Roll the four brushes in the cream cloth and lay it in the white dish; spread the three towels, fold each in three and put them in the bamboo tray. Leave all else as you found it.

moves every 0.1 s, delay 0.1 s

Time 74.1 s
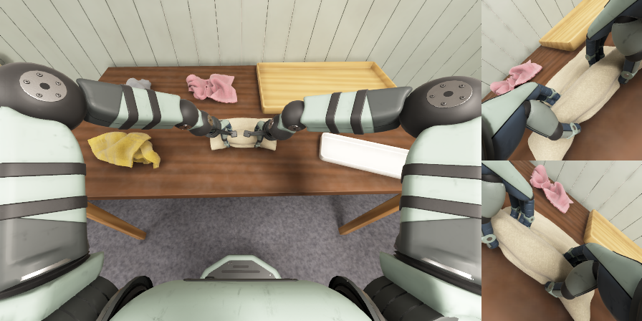C555 R513628361476597501503500600033t512517605i518563605m504563605r490572602e571543301 L486626362524597497487501401032t513488605i518442606m503443605r490447603e431538299 E500555

L499500499499500500500
R500498499499500500500m500497499 L500500499498500500500
R500498499497500500500 L500499499497500500500
R500497498494500500500 L501498499495500500500
R499496498492500501500e499503502 L501497500492500501500
R499495498490500501500 L501496500490500501500
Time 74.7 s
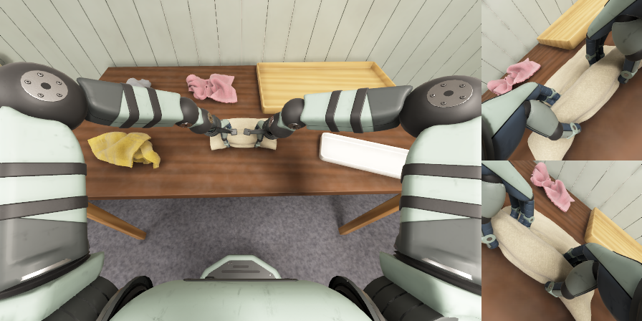C555 R513627360476597497503504600033t513517605i518563606m504563605r490572602e570542301 L486626362524597493487496401032t513488605i518442606m503443605r490447603e431538299 E500555

R500496498489500501500 L501496499490500501500i500505499
R499496498490500501500 L500496498490500501500
R499497498490500501500 L500497498489500501500
R500497498489500501500 L500497499489500501500
R500497499489500501500 L500498498490500501500
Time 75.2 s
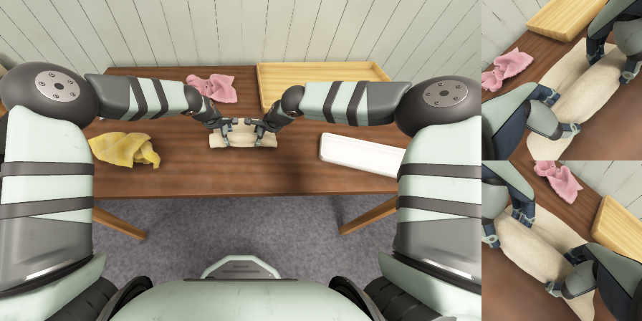C555 R513626359474594479503523597033t512517605i518563606m504563605r490572602e569543301 L486625361522594474487477404032t513488605i518442606m503443605r489447603e435538300 E500555

R499498498489500501500 L500498498490500501500
R499498497489500501500 L500498498489500501500
R500498497489500501500 L500498497489501501500
R500498497489500501500r500499500 L500498497489500501500
R500499497489499501500 L500498497490500501500
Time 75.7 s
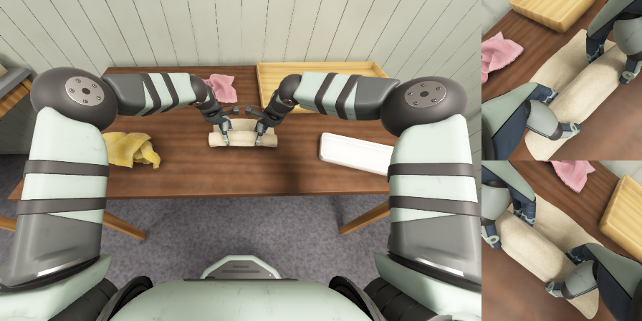C555 R512625358472588460502542591033t512517605i518563606m504563605r490572602e564544303 L486624360520587456487458410032t513488605i518442606m503444605r489447603e440541302 E500555

R500499496489500501500 L500498496490500501500
R500499496489500501500r500499500 L499499496489500501500
R500499496489500501500 L499499496489500501500
R500500495489500501500 L499499496489500501500
R500500495489500501500r499499500 L499498496490500501500
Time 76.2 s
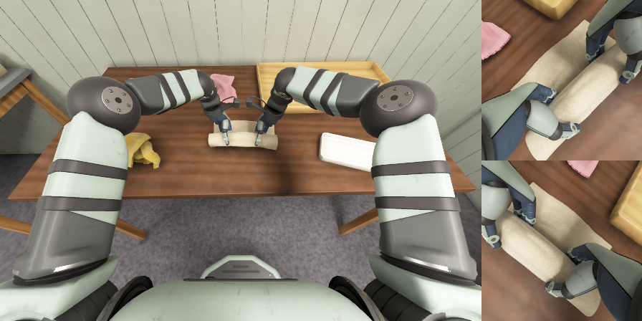C555 R512624356471577443501559581033t513517605i518563606m504563605r490570602e558547305 L486623358520577439488440420032t513488605i518442606m503444605r489447603e447546304 E500555

R500500495489500501500 L499499495490500501500
R499500494489500501500r500499500 L499499495489500501500
R499499494489500501500 L499500494489501502500t500491499
R500500494489500501500 L500499494489501501500
R500500493489500501500r500500501 L500499493489500501500
